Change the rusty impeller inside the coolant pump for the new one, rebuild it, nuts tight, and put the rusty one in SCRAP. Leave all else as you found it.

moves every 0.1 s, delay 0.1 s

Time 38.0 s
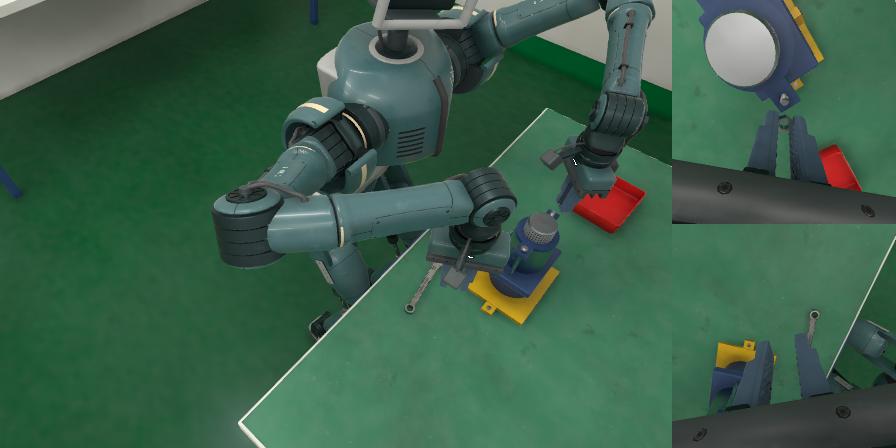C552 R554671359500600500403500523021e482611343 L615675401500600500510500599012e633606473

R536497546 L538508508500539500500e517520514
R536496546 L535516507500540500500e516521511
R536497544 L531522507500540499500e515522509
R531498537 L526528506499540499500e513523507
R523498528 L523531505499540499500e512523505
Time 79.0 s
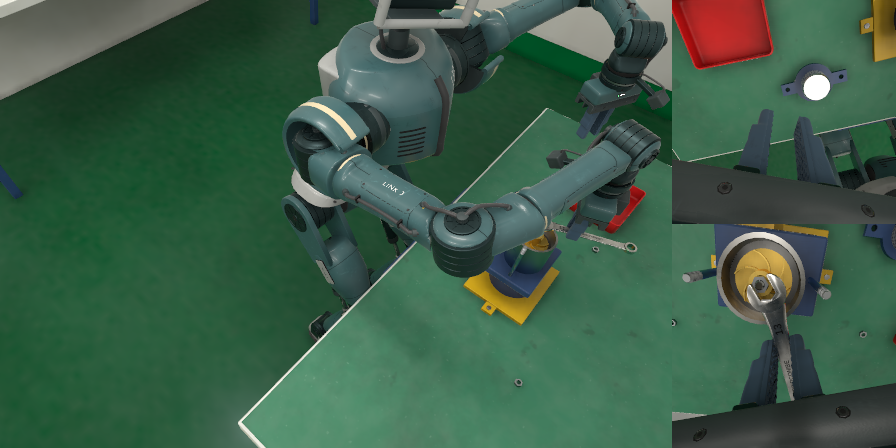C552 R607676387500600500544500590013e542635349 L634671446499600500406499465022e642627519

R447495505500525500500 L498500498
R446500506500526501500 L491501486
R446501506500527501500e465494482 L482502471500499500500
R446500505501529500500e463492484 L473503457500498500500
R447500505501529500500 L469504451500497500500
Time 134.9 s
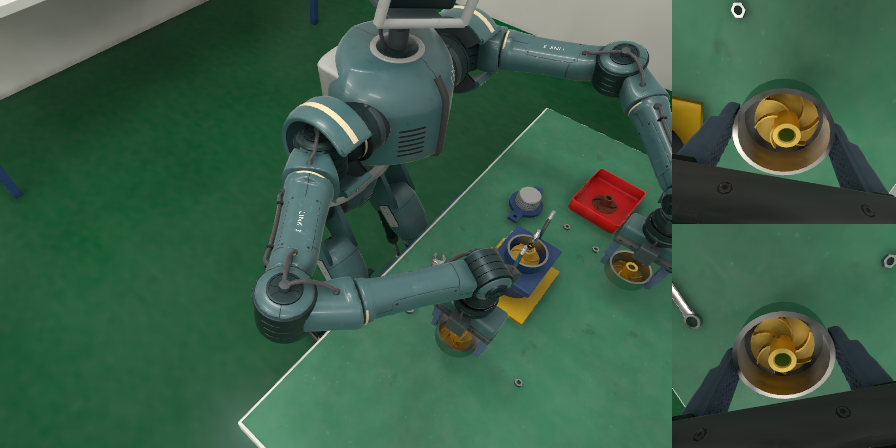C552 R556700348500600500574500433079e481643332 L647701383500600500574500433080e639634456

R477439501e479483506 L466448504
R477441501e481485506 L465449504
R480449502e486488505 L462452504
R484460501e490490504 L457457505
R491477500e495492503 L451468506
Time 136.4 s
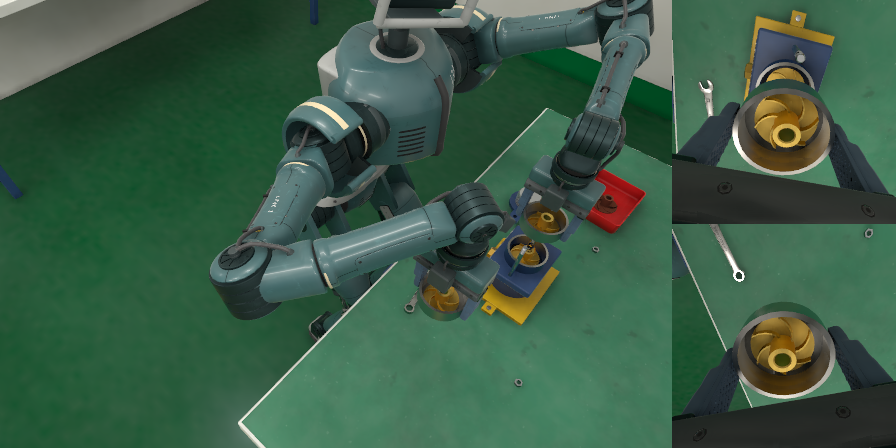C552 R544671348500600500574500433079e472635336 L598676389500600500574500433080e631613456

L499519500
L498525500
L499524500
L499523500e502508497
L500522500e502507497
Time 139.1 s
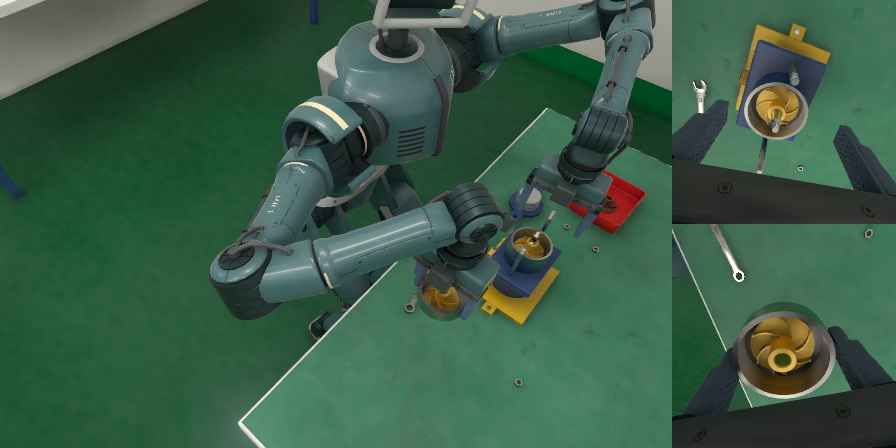C552 R546671350500600500574500433079e477634335 L605675395500600500587500450090e635611466

R546498536 L539503534500464500460e512498542
R549498540 L536509532501463500460e510501538
R551497540500500499500 L533517530501463500460e509504533
R551498540 L529527526500463500468e508508526
R551498540 L524536521500463500500e508511520
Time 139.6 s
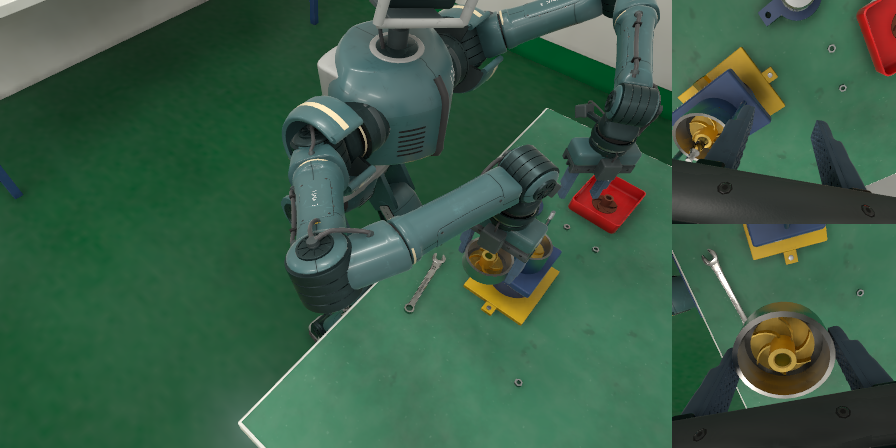C552 R571671369500600500574500433079e507626336 L624680412500600500599500513045e641613485

R551499540 L520542519500464500500e507513513
R551499540 L519544518501465500500e508515510
R544506534 L519546518500468500500e511525512
R530515523 L519548517500473500500e514535514
R516517512 L516549515500481500500e513538512
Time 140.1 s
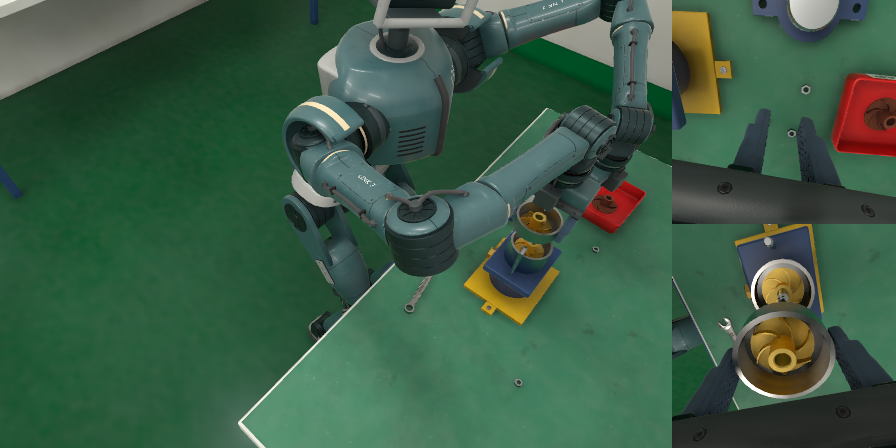C552 R595673388500600500574500433079e533624346 L635702421500600500574500568027e646624492

R506509504 L511544509500491500500e509530505
L505532505e505521501
L502515502
hold
hold
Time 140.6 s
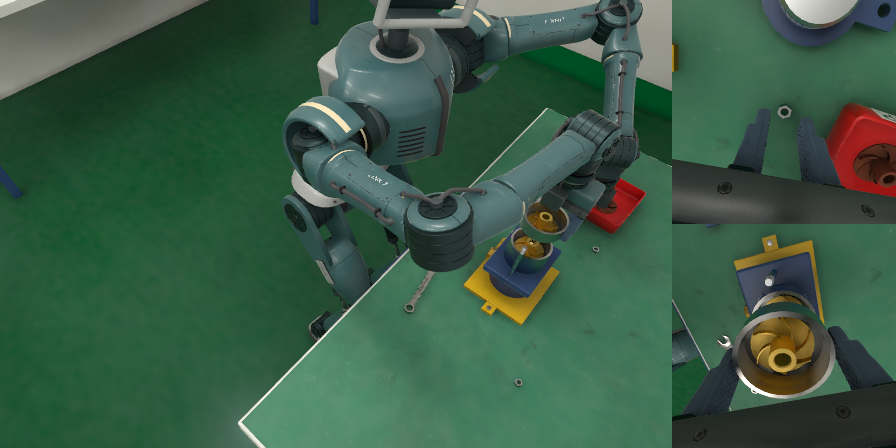C552 R598677390500600500574500433079e535625347 L639718425500600500565500576027e648634493

hold
R500508499 L500509500
R500517498 L500517500500499500500
R500523499 L500519500
R500520500 L500514500
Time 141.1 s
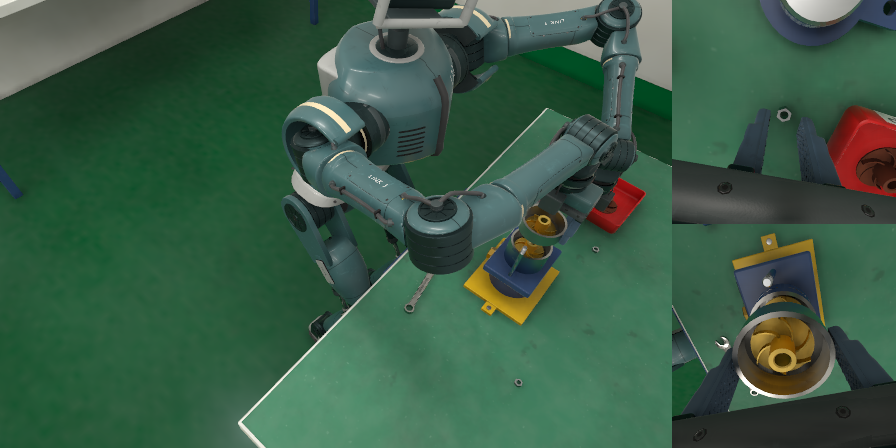C552 R598681389500600500574500433079e535628346 L639723425500600500564500577027e649636491

R499516501
R499513500 L499503500500500500474
R499511500
R500509500 L500500500
R500506501
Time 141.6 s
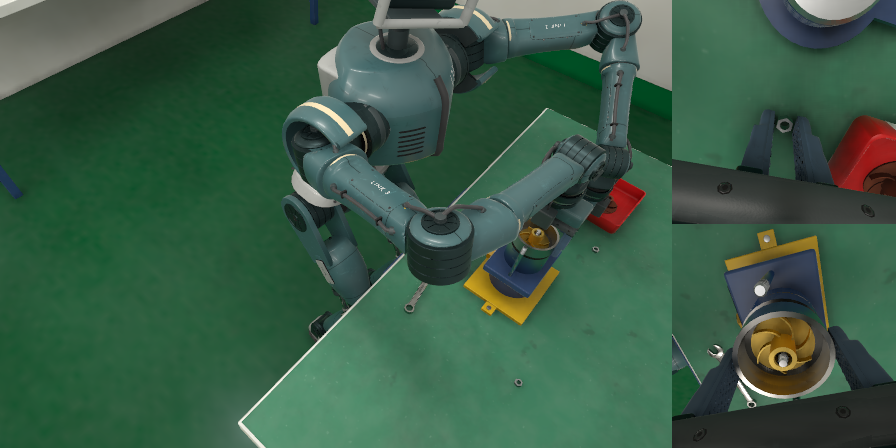C552 R597690390500600500574500433079e536631345 L639726425500600500564500577013e649637491

hold
hold
R500500500
hold
hold
R500499500500500500500
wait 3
R500500500500500500520 L500487500500495500500
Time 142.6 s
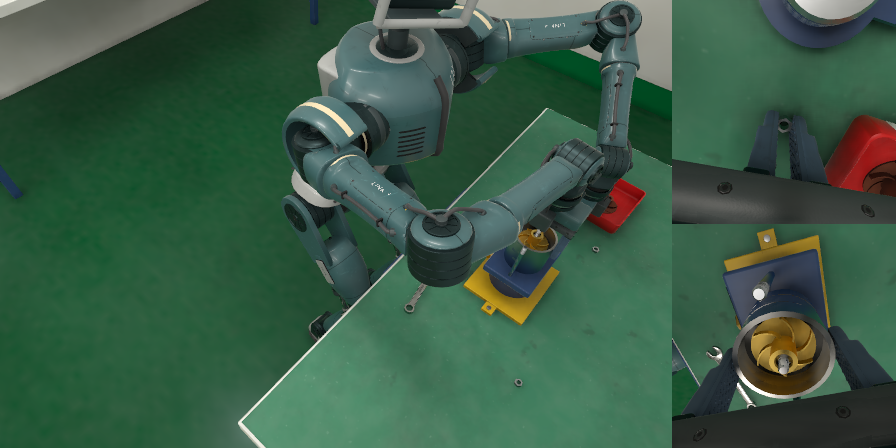C552 R597690390500600500574500433079e536632345 L639726425500600500564500577012e649637491

R500498500 L500473501500490500500
R500486500 L499462503500481500500
R499474500 L498457507500474500500
R494467501500499500500 L497456512500469500500e493478519
R485468503500498500460 L497457515500467500500
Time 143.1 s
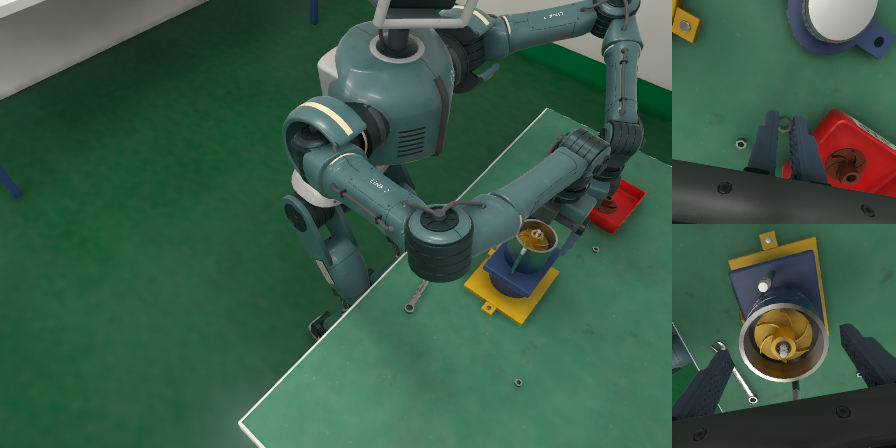C552 R597682390500600500574500433099e535628346 L638707428500600500532500595012e647629499

R466478505500497500460 L496460518501466500500
R450490507500497500460 L495460519501466500500
R440500508500496500460 L495461520500465500500
R440507509500495500460 L495460520500465500500
R449523508500495501461e471507487 L495460521500467501500e488488524
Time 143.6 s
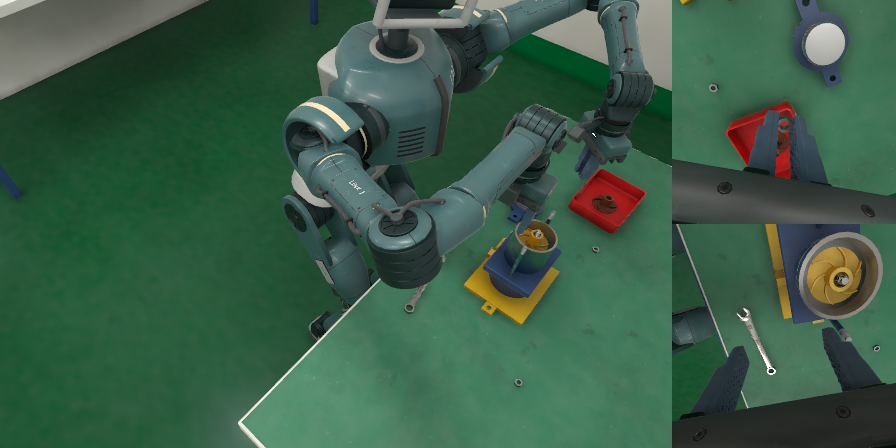C552 R572677393501600500579499438060e519625339 L636686437501600499472501596012e643623512

R460539507500495501500 L495460521501470501500
R471552504500495501500 L496466518501475500500
R480558503500495501500 L497473514501481500500
R486559502500496500500 L499485508500490500500
R488558502500497500500e503531496 L500494503
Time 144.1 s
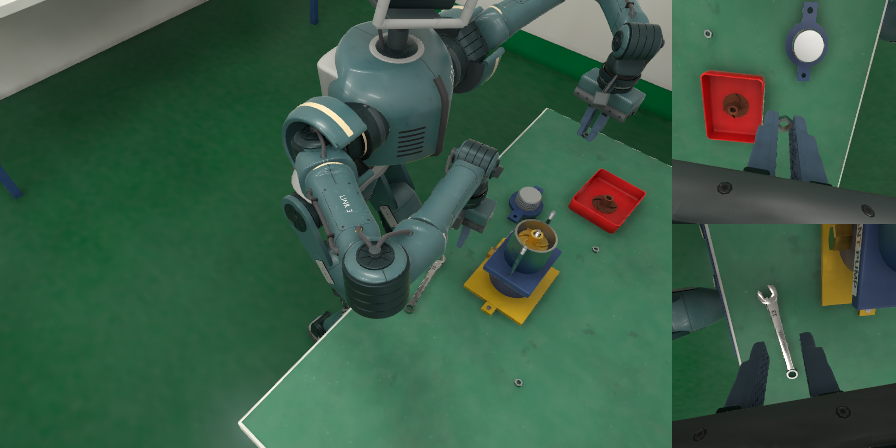C552 R558702396500600500584500445030e515638335 L634670446500600500437500578012e638619521

R491550501e503526498
R495539501
R498522500
hold
hold
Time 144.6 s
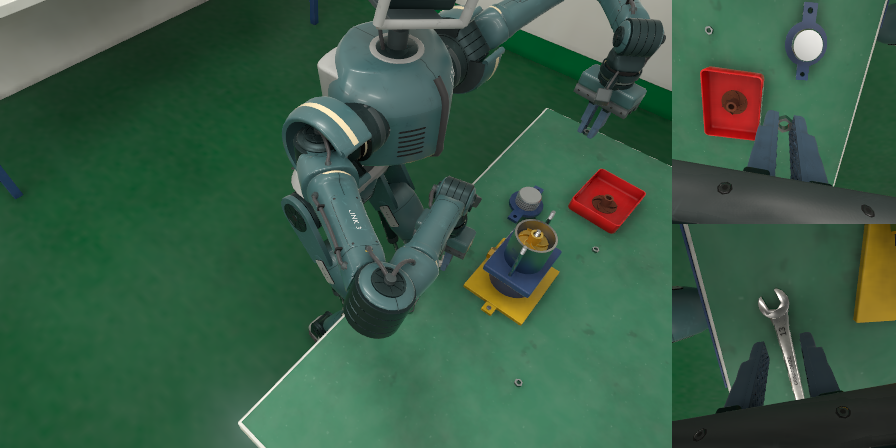C552 R555719396500600500584500446030e516647334 L634670446500600500437500578012e638619521

hold
hold
R496509494 L491500485500499500500
R493518489 L481500470
R493521490 L472500456501499500500e502474453
R497516495 L469500451500499500500e498473446
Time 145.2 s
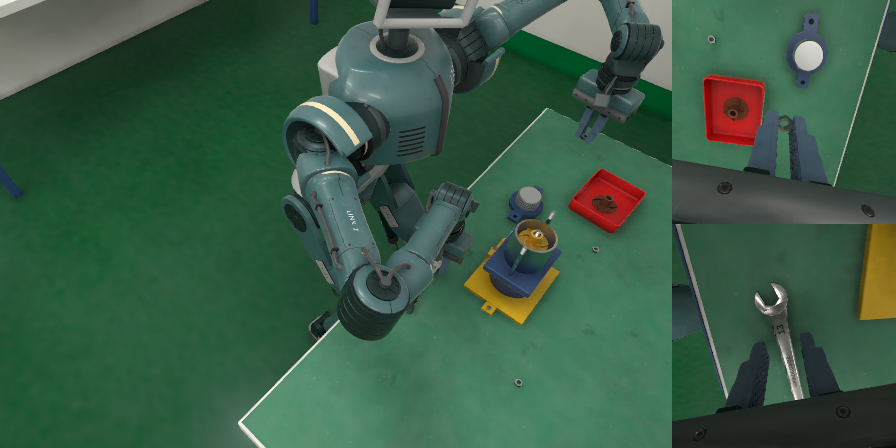C552 R554723393500600500584500446030e512650333 L629670438500600500436500577012e639613509

R500509500 L467500448499498501500e495476442
R500503500500500500470 L467500447499498501500e492482442
L467500448e488486442
L467500448499498500500
L467500447499498500500
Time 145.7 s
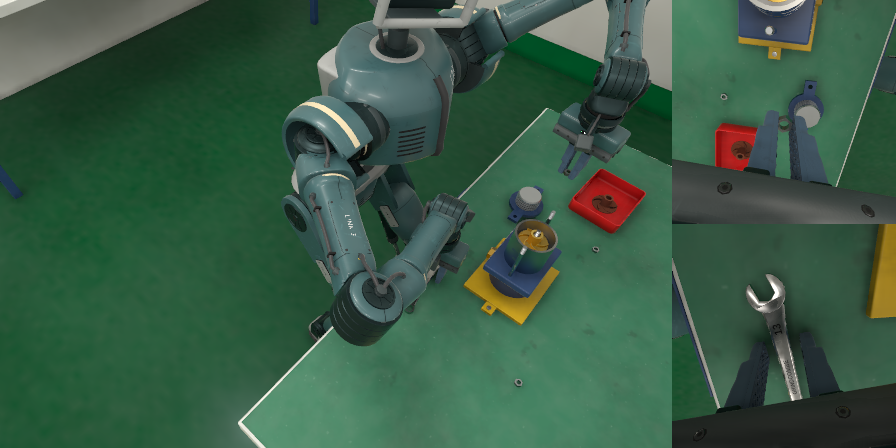C552 R553726393500600500584500446030e512651333 L612670412500600501434500575012e634604479

L468500449499498500500
L473500456
L479500466
L489500481500499501500e489499482
Le495498494
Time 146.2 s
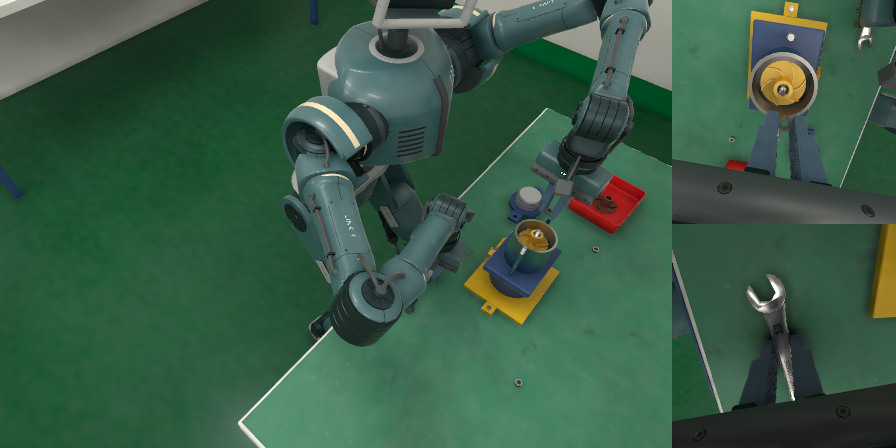C552 R553726393500600500584500446013e512651333 L598670390500600500432500574012e625604458

hold
hold
R500486500500502500500 L500500500
R501468500500505500500
R501451501500508500500
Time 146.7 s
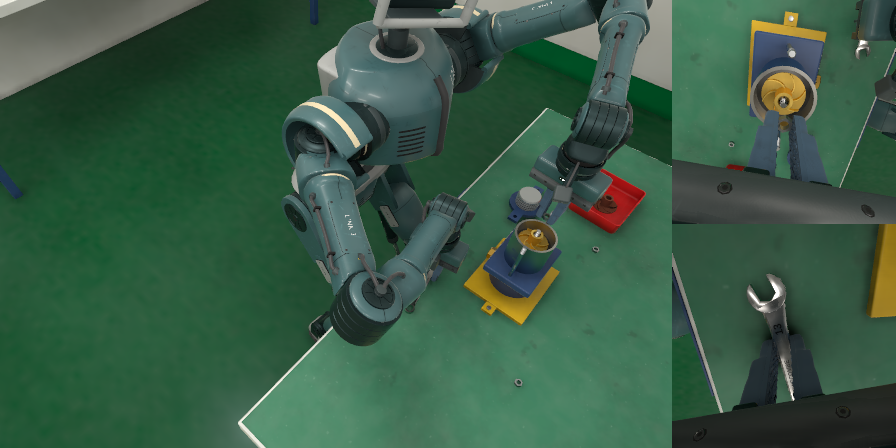C552 R553723393500600500583500445013e511648333 L598670389500600500432500573012e625603458

R500442501500511500500e492465501
R500438500500513500500e490461503
R499438500500514500500
R499438498500515500500
R498440493500515501500 L500501500
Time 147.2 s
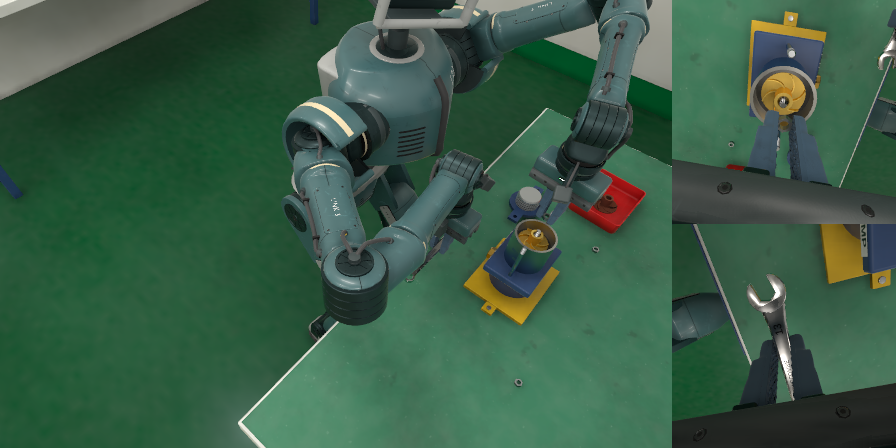C552 R553693393501600500570499428013e505630334 L598670389500600500432500573012e624603458

R495451477500516501500 L500512500500496500500
R492465459500516500500 L501523501500493500500
R490480446501515500500 L500525500500494500500
R489490441500514500500e453513500 L500519500
R488494439499514501500e457512502 L500515500
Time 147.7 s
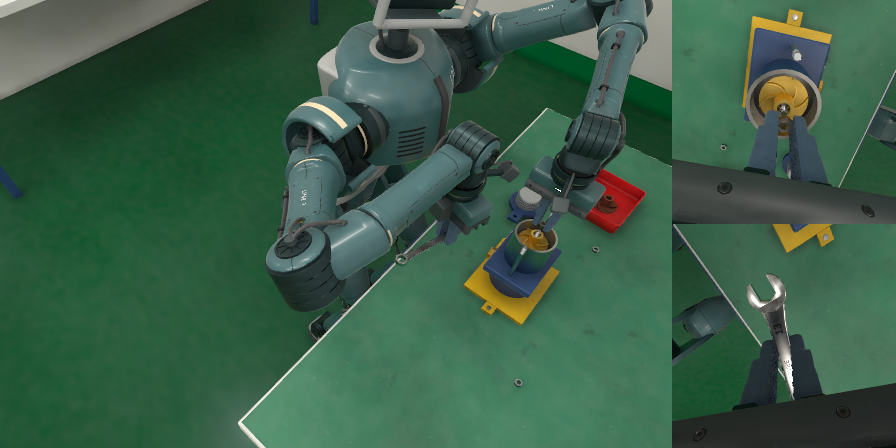C552 R550673375500600501548500412013e484630334 L598678389500600500427500568012e626606456

R488495440499513501500 L500511500
R489496447500511500500 L500507500
R492498459499508500500 L500503501500500500500
R496499477
R499500491499501501500
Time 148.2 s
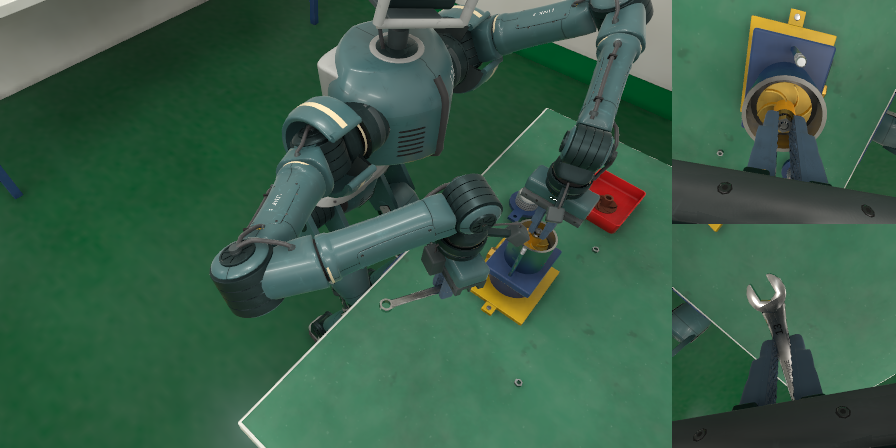C552 R545671350501600500530500405013e472635336 L598682389500600500427500568012e626607456

hold
hold
hold
hold
L500501501500524500500
L500501501500549500500e509512500
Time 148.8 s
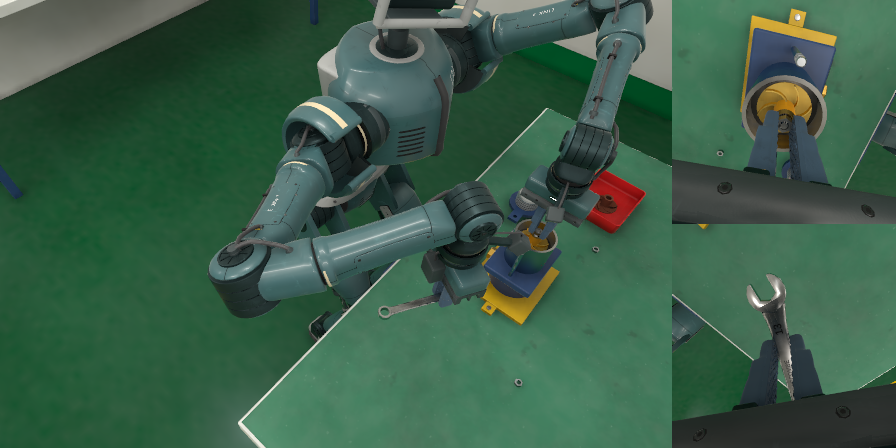C552 R544671349500600500530500405013e472635336 L598682389500600500428500570012e627608456

L500501501500561500500
L500501501500561500500
L500501501500562500500e509516499
L500501501500562500500
L500501501500563500500
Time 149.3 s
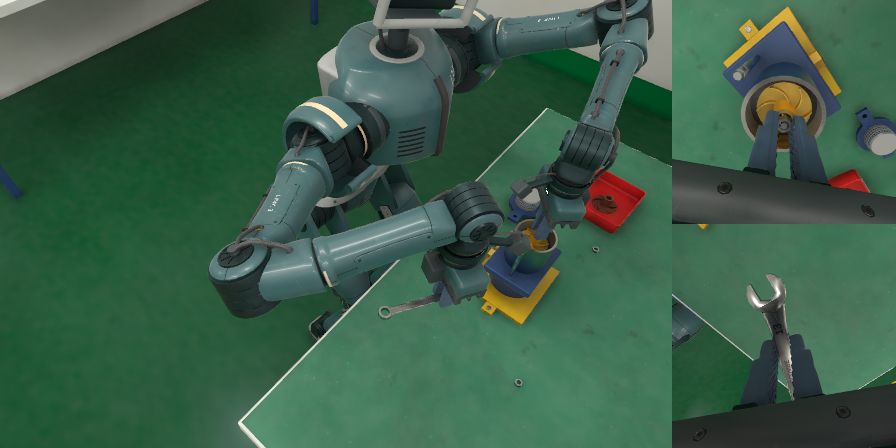C552 R544671349500600500530500405013e472635336 L598682389500600500526500597012e632616455

L500501501500562500500e507513499
L500501501500562500500
L500501501500562499500
L500501501500562500500e505513499
L500501501500563500500
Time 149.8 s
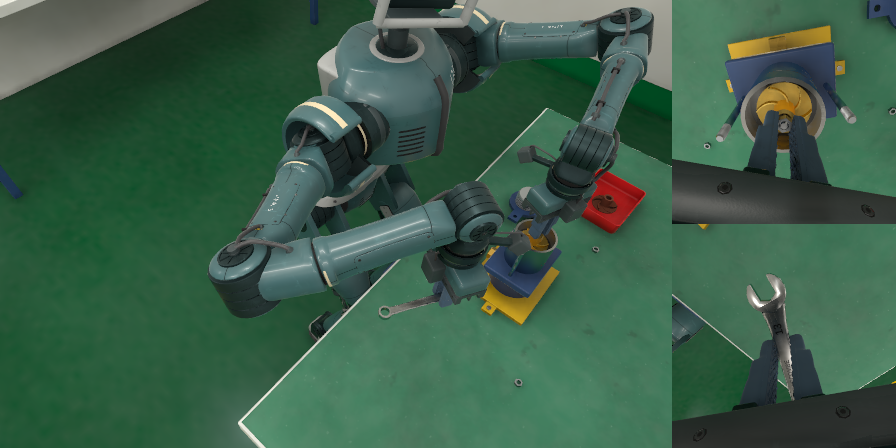C552 R544671349500600500530500405013e472635336 L598682389500600500598500521012e635623454

L500501501500562500500
L500501501500562500500e504511500
L500501501500562500500
L500501501499562499500
L500501501499562500500e503509500
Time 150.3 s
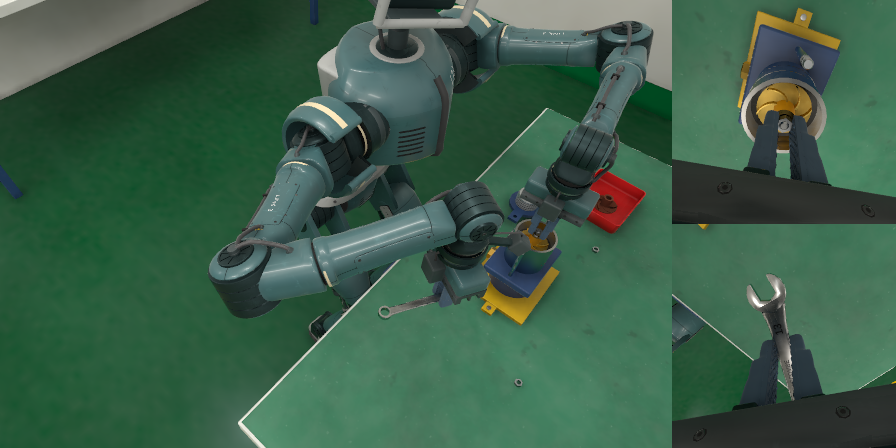C552 R544671349500600500530500405013e472635336 L598682389500600500564500423012e636629454

L501501501500562500500
L501501501500562499500
L501501501500562499500e502509499
R500500500 L501501501500562499500
L501501501500562500500
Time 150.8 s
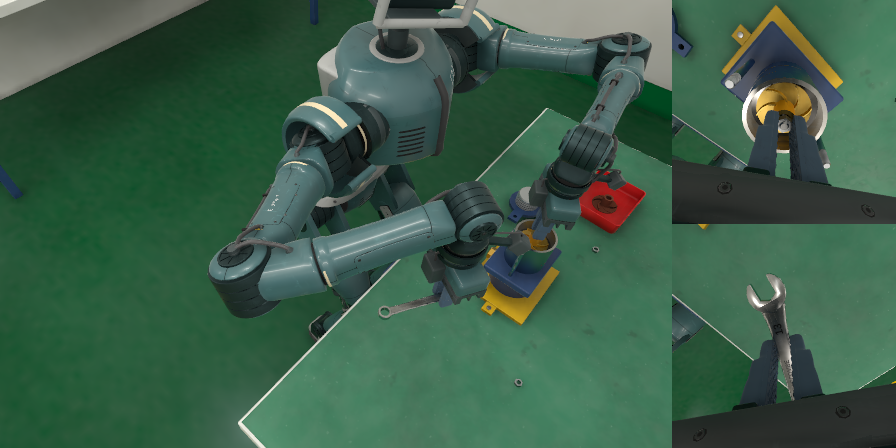C552 R544671349500600500530500405013e472635336 L598682389500600500460500408012e637633453

L501501501500562500500e501507499
L500501500499561499500
L500501500499561499500
L500501500500558500500e500506498
L500501500500538500500
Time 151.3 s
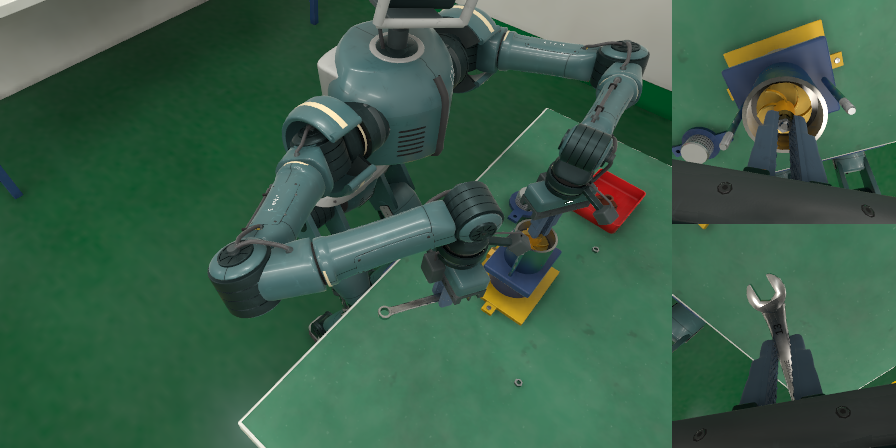C552 R544671349500600500530500405013e472635336 L598682389500600500400500492012e638637452

hold
hold
L500501500500500500500
hold
hold
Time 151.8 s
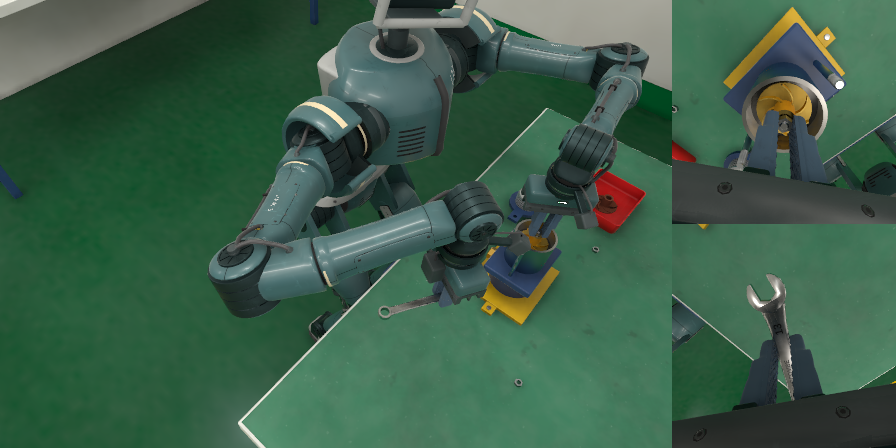C552 R544671349500600500530500405013e472635336 L598682389500600500401500516012e638637452

L500501500500489500510
L500501500500476500509
L500500500500458500500
L500499500500445501500e499492501
L500499500500439501500
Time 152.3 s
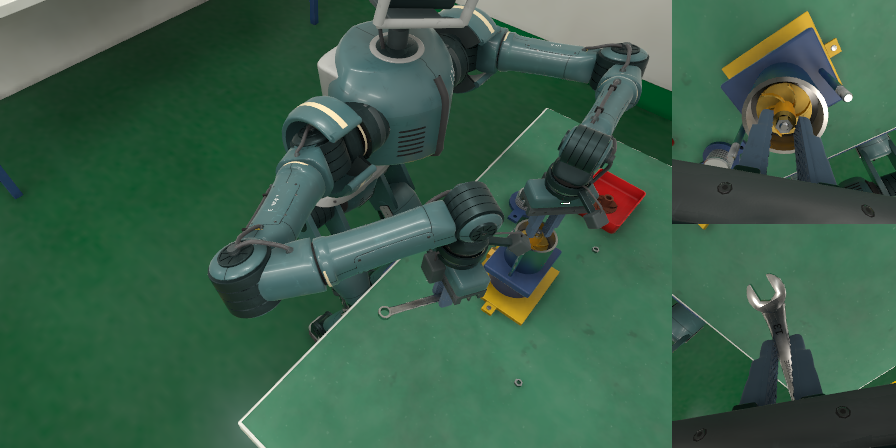C552 R544671349500600500530500405013e472635336 L598683389500600500403500474021e638636453

L501499500501438500500
L500500500501438500500e498492500
L500500500500438500500
L500500500500438500500e499490503
L500500501500438501500
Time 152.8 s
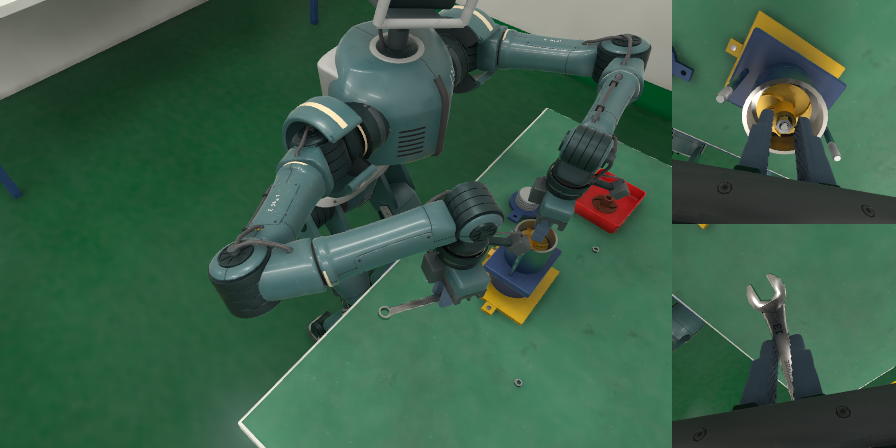C552 R544671349500600500530500405013e472635336 L598682389501600500479500402021e637631453

L500499500500438501500e498490502
L500499500500437500500
L500500500501437500500e497489501
L500500500501438501500
L500500500500437501500e497488502
